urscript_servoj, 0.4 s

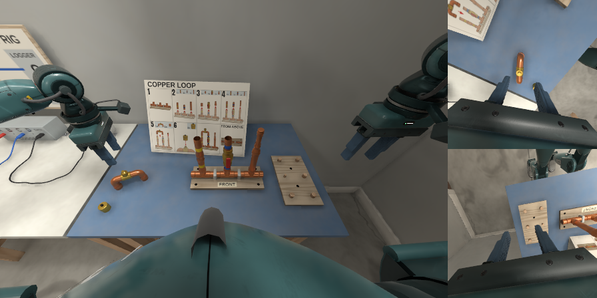R joints 103 83 -84 124 -76 104 -136, 327 -348 235, -1 2 -100, 2 100 2, 52. L joints 94 64 -90 108 -88 94 -34, 433 306 168, 0 2 -100, -98 -20 -1, 51. Torso joints 373. Base. Head -4 46. Camera 109 -5 502, 69 -5 -72, -7 -100 0
servoj([1.7968, 1.4523, -1.4624, 2.1699, -1.3296, 1.8226, -2.3722]) # right
rq_move(135) # right
servoj([1.6446, 1.1107, -1.5712, 1.8855, -1.5326, 1.6330, -0.5895]) # left
rq_move(137) # left
set_torso([0.373])
set_base([0.000, 0.000, 0.0000])
set_head([-0.0690, 0.8035])

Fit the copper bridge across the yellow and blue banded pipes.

servoj([1.5389, 1.1472, -1.6087, 1.8668, -1.6089, 1.5118, -0.4787]) # left
set_base([0.000, 0.000, 0.0001])
set_head([-0.0704, 0.8031])
